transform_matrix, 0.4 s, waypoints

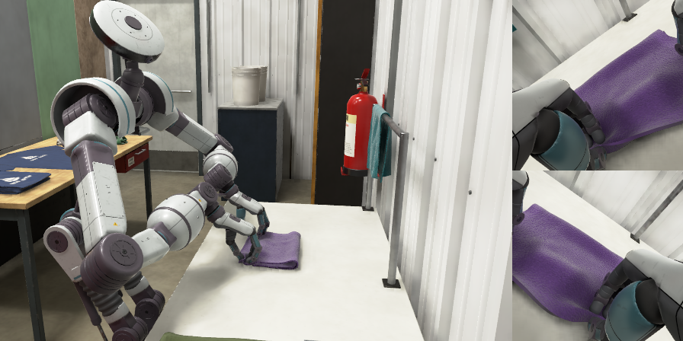R 494 -80 819, 9 0 -100, 100 2 9, 6, tips 23 50 149, 30 74 152, 6 78 153. L 494 115 819, 8 1 -100, -100 -1 -8, 6, tips 22 -50 149, 29 -75 152, 6 -78 152. Base. Camera 739 -1475 1502, -14 96 -26, 99 15 0
right matrix: -0.023 0.995 0.094 0.494 1.000 0.023 0.000 -0.080 -0.002 0.094 -0.996 0.819; gripper: 0.006; thumb: 0.023 0.050 0.149; index: 0.030 0.074 0.152; middle: 0.006 0.078 0.153
left matrix: 0.015 -0.997 0.082 0.494 -1.000 -0.014 0.005 0.115 -0.004 -0.082 -0.997 0.819; gripper: 0.006; thumb: 0.022 -0.050 0.149; index: 0.029 -0.075 0.152; middle: 0.006 -0.078 0.152
base: 0.000 0.000 0.000

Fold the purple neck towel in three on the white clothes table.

right matrix: -0.023 0.993 0.117 0.500 1.000 0.023 0.003 -0.080 0.000 0.117 -0.993 0.818; gripper: 0.000; thumb: 0.023 0.059 0.147; index: 0.030 0.066 0.150; middle: 0.006 0.072 0.152
left matrix: 0.014 -0.993 0.114 0.500 -1.000 -0.014 0.004 0.116 -0.002 -0.114 -0.993 0.818; gripper: 0.000; thumb: 0.023 -0.059 0.147; index: 0.029 -0.067 0.151; middle: 0.006 -0.072 0.152
